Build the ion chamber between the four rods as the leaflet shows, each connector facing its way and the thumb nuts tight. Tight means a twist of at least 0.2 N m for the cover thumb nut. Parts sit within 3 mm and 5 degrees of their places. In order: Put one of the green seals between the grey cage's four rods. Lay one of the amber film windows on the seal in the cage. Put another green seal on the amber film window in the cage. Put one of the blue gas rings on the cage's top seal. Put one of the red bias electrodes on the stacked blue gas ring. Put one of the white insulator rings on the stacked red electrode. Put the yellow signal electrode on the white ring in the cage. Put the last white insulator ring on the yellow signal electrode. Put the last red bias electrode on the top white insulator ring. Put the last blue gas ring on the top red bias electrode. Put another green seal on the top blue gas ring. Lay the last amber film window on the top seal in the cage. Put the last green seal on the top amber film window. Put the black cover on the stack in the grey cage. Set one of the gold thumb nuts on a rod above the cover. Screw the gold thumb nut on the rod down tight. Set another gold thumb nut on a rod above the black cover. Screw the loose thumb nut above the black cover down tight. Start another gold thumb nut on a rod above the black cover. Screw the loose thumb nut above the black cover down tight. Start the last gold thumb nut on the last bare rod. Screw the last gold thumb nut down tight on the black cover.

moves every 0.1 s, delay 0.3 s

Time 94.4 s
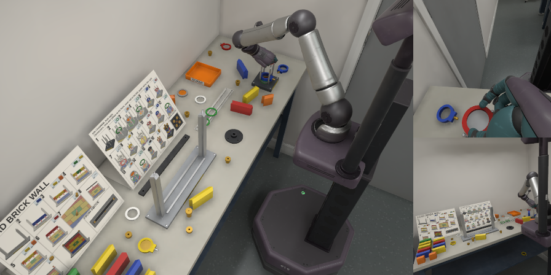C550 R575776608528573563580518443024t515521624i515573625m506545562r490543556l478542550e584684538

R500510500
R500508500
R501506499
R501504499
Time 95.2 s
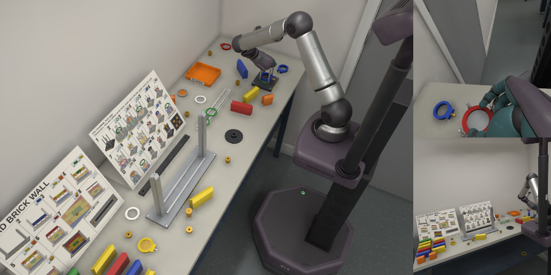C550 R575782609528573563580518443024t515521624i515573625m506545562r490543556l478542550e583687540

R501503499
R501504499499500500500
R499504500498500498500
R498503500496500495500
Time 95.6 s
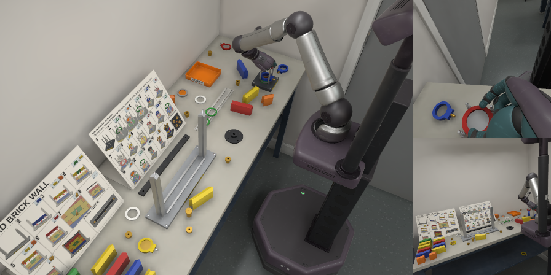C550 R576782608528573563580518443024t515521625i515573625m506545562r490543556l478542550e583687540

R497504501494500492500
R497505501493500490500
R498507501493500490500
R498509501495500492500
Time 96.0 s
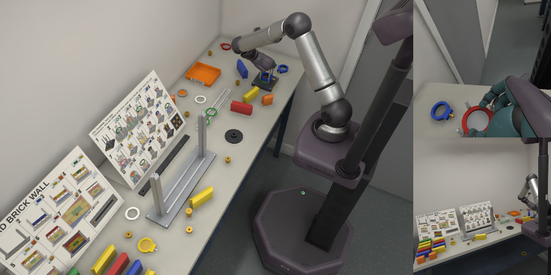C550 R575784609530574561581514443024t516520625i515573625m506545562r490543556l478542550e582688541

R499514500497500495500
R500521500
R500527499
R500529499
